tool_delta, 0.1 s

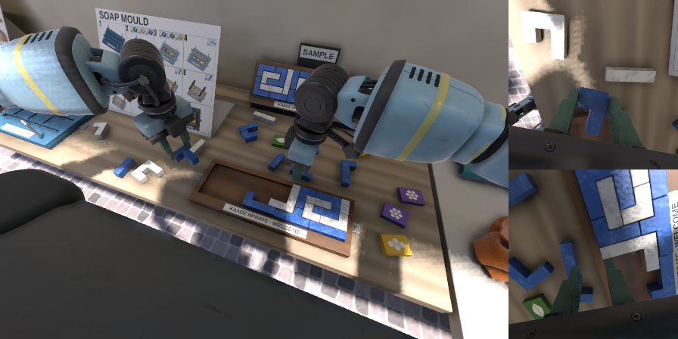R 109 399 296, 0 100 0, -43 0 -90, 30. L -191 386 355, 0 100 1, 67 -1 74, 39. Base. Head 21 53. Camera 1328, 0 80 60, 100 0 0

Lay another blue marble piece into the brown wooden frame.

R517483500501501458500 L453529507500500471490 B500500500
